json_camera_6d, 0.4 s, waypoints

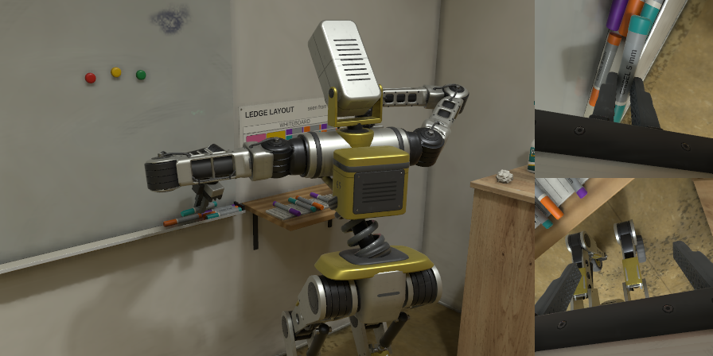R 318 -56 1708, 1 96 28, 97 -8 23, 110. L -219 94 1678, -30 77 57, 63 61 -48, 17. Base. Camera 608, -1 -96 -28
{"right": {"position": [0.318, -0.056, 1.708], "rotation": [-0.241, -0.266, 0.933, 0.970, -0.075, 0.230], "gripper": 0.110}, "left": {"position": [-0.219, 0.094, 1.678], "rotation": [0.714, -0.210, 0.668, 0.631, 0.607, -0.484], "gripper": 0.017}, "base": [0.000, 0.000, 0.000]}

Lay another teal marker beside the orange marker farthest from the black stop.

{"right": {"position": [0.318, -0.056, 1.708], "rotation": [-0.241, -0.267, 0.933, 0.970, -0.076, 0.229], "gripper": 0.110}, "left": {"position": [-0.259, 0.107, 1.664], "rotation": [0.807, -0.173, 0.565, 0.518, 0.667, -0.536], "gripper": 0.011}, "base": [0.000, 0.000, 0.000]}
